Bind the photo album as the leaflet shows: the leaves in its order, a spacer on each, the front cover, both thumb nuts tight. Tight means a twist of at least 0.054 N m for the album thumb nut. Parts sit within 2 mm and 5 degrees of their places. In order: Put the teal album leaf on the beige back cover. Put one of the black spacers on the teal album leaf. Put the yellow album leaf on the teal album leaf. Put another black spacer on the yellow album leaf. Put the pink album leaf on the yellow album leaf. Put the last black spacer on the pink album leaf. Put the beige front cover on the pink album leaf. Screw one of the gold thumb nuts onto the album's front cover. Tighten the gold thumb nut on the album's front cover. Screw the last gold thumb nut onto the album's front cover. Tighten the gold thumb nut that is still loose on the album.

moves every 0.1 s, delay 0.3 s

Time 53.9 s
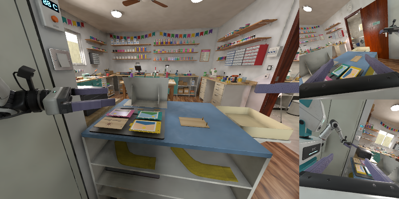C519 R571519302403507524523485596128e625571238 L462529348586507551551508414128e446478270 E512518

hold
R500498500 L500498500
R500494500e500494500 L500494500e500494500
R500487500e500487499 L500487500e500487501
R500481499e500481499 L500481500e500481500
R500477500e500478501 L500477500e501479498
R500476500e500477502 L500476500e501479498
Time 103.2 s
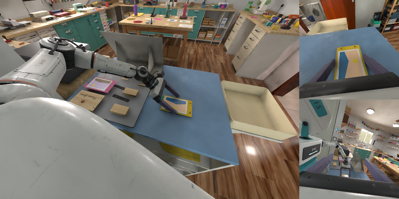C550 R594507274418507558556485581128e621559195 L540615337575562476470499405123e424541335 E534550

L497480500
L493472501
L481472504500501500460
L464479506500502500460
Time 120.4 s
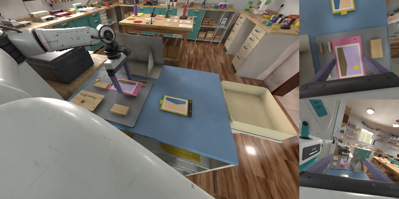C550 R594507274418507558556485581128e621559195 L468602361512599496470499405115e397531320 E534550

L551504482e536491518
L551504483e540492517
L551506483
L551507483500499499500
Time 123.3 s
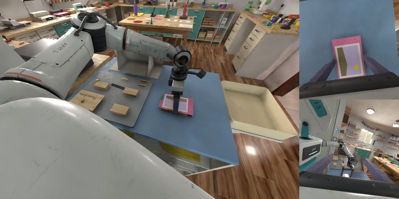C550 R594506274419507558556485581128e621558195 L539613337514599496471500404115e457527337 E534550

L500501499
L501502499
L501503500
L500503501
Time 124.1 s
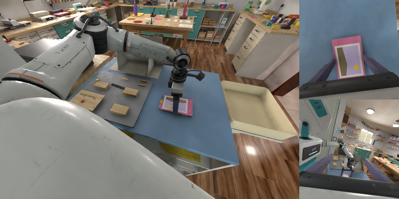C550 R594506274419507558556485581128e621558195 L539615337514599495471500404115e457528337 E534550

L500500500500500500515
L500500500500500500511
hold
hold
hold
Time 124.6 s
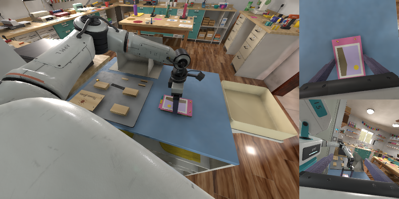C550 R594506274419507558556485581128e621558195 L539616337513599496471500404115e457528337 E534550

hold
L500499500
L500493500
L500485500
L496477502500496500500
L489474504500490500460
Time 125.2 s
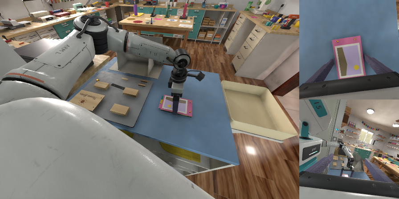C550 R594506274419507558556485581128e621558195 L539615337514599496471500404126e457528337 E534550

L475477510500477500460
L462484516499464500460e463484498
L456489519500458500500e458486496
L454491519501456499460
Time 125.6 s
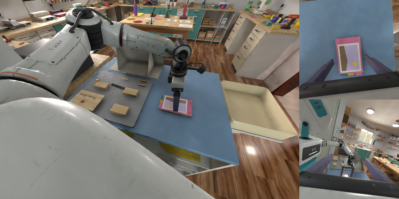C550 R594506274418507558556485581128e621558195 L537607338514599497478500403126e454524337 E534550

L454492519502456497460
L454493520503456496460
L454495520505456496460
L455497519507457496460
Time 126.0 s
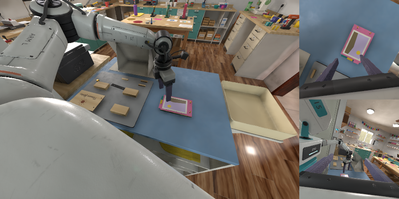C550 R594507274418507558556485581128e621559194 L516601347515599508544500410086e430519335 E534550

L456498519509457496479e472501488
L456499519511457497500
L456501519513458499500
L456502519515458501500
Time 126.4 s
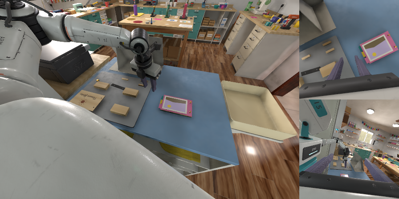C550 R594507274418507558556485581128e621559195 L496599356512596526590501457046e414520329 E534550

L457504519516459504500
L458505518517459507500
L458505518517460510500
L459506518516461513500
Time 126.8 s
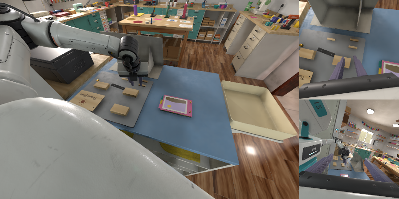C550 R594507274418507558556485581128e621559195 L479599363494590544599501511036e410522328 E534550

L463506516514464514500
L469506512512469513500
L477505508509477510500
L485503505506485506500
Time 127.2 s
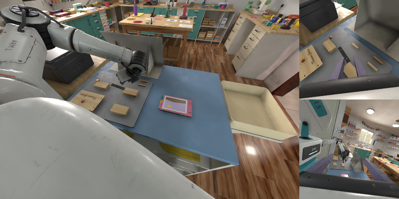C550 R594507274419507558556485581128e621559195 L461601372454574549575503566036e422523333 E534550

L493501502503493503500
L498500501
hold
hold
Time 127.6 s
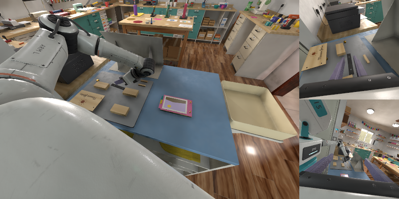C550 R594507274419507558556485581128e621559194 L450603376427558536544500590036e435528337 E534550

L498508501
L495516502
L493520503
L494520503
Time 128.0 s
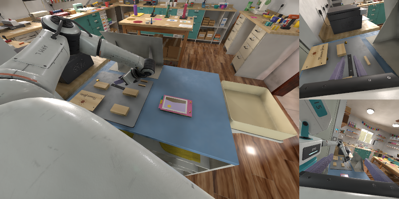C550 R594507274419507558556485581128e621559195 L449604376427558536544500590036e435529337 E534550

L495518502
L496515502
L498508501
hold
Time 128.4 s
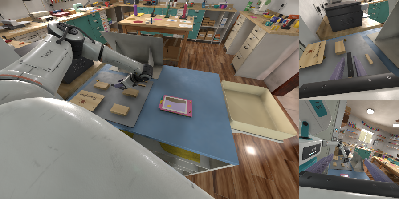C550 R594507274419507558556485581128e621559195 L447613377427558536544500590036e435533337 E534550

hold
hold
L500501500500500500480
hold
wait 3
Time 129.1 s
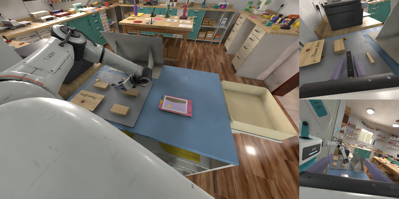C550 R594507274418507558556485581128e621559195 L446615378426557536544500590036e435534338 E534550

hold
hold
L500502501500500499494
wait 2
L500494501
L500486500
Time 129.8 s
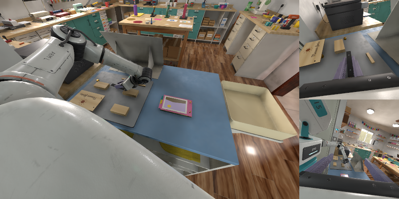C550 R594507274418507558556485581128e621559195 L446615378427557536544500590021e435534338 E534550

L502478499500502500500
L507474497500505500500
L519480492500514500500
L531488486500523501500
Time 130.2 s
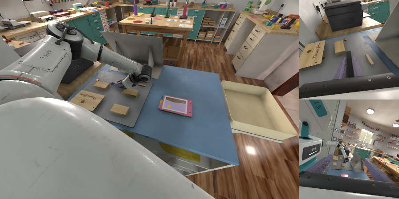C550 R594507274418507558556485581128e621559194 L446611377427558536545500590021e434533337 E534550

L539492482500528501500e506489500
L543492481500530500500e508488500
L545494480499530500500e511491500
L547495479499529500500e513492501
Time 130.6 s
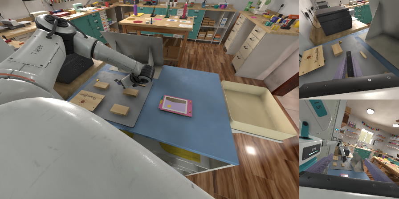C550 R594507274418507557556485581128e621559195 L456603373439558554566500575021e431528336 E534550

L549496478500528500500e519494501
L551497477500527500500e523495501
L552499476500525500500e524497502
L552500476500524500500e527497501
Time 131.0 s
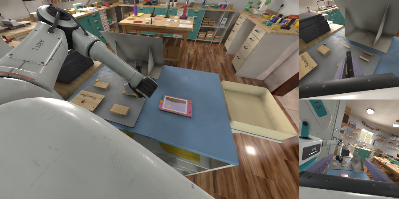C550 R594507274418507557556485581128e621559194 L477600364469558575592500538021e436524337 E534550

L552502477500521500500e531499500
L552504477499518500500e534501498
L551505477499515500500e535503497
L550506477500513500500e539506494
